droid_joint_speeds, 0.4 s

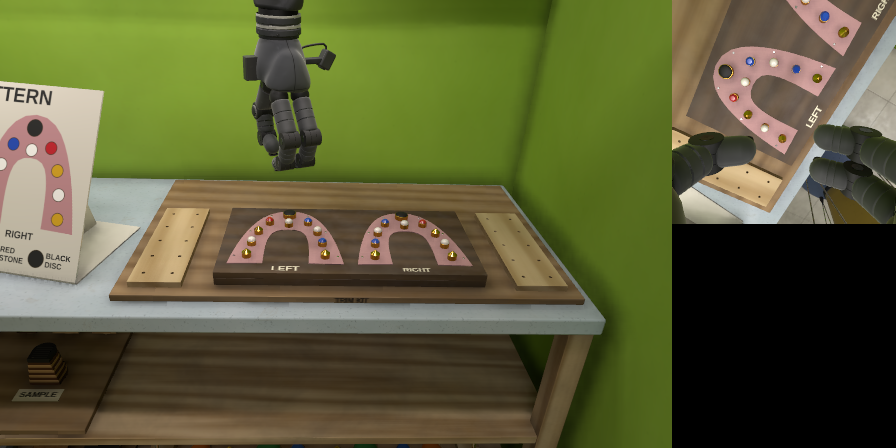R joints 87 29 -108 108 -72 -9 -61, 672 -85 193, 0 0 -100, -65 -76 0, 45, tips 0 -34 159, 15 33 160, -15 33 160. Torso joints 940. Base. Camera 10 -442 484, 82 33 -47, 39 -92 4

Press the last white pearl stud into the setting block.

done
